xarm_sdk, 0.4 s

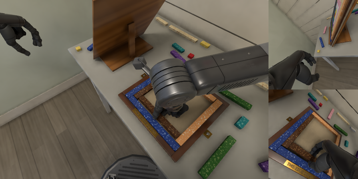R 331 -50 826, -25 25 -94, 66 -67 -35, 19, tips 15 29 124, 24 64 125, 7 64 125, -10 42 56, -22 42 51. L 479 405 954, 1 0 -100, -98 17 -1, 34, tips 15 -22 125, 24 -72 126, 6 -72 126, -10 -40 66, -21 -38 59. Base. Head 6 47. Camera 158 10 1239, 54 7 -84, 10 -99 -2
right.set_servo_cartesian([330.7, -50.0, 826.4, -159.3, 0.1, 44.5])
right.set_gripper_position(172)
right.move_thumb(15.4, 29.4, 124.4)
right.move_index(23.9, 63.8, 125.5)
right.move_middle(6.6, 63.8, 125.5)
right.move_ring(-10.0, 42.4, 56.0)
right.move_little(-21.7, 41.5, 51.2)
left.set_servo_cartesian([479.3, 405.3, 953.7, -179.6, 0.0, -100.1])
left.set_gripper_position(305)
left.move_thumb(15.1, -22.2, 124.6)
left.move_index(23.8, -71.8, 126.0)
left.move_middle(6.0, -71.6, 125.6)
left.move_ring(-9.8, -40.1, 66.1)
left.move_little(-21.3, -38.5, 59.0)
base.move(0.0, 0.0, 0.0)
head.move(6.1, 47.1)

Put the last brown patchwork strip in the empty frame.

right.set_servo_cartesian([327.0, -46.0, 829.6, -159.4, 0.1, 44.5])
right.set_gripper_position(230)
right.move_thumb(15.4, 24.7, 124.6)
right.move_index(23.7, 68.3, 125.7)
right.move_middle(6.7, 68.2, 125.5)
right.move_ring(-10.1, 42.6, 55.6)
right.move_little(-21.0, 40.7, 52.0)
left.set_servo_cartesian([479.3, 405.3, 953.9, -179.6, 0.0, -100.1])
left.move_thumb(15.2, -22.3, 124.6)
left.move_index(23.8, -72.2, 125.9)
left.move_ring(-9.9, -40.1, 65.6)
left.move_little(-20.7, -38.6, 58.5)
base.move(0.1, -0.2, 0.0)
